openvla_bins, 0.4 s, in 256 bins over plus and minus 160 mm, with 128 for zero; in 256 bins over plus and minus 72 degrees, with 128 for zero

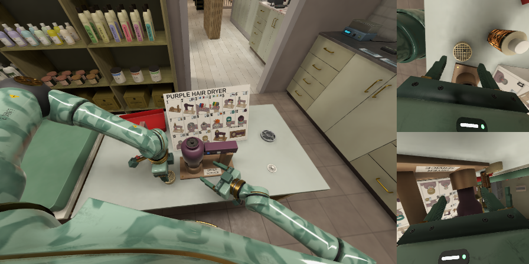R 48 172 578, -71 -26 65, -65 61 -46, 82. L -137 161 560, 0 62 79, -12 -78 61, 73. Base. Head 12 52. Camera 642, 0 -61 -79

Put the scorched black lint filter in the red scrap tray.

128 128 128 128 128 128 190 148 79 82 128 128 128 168 128 128 128 128 128
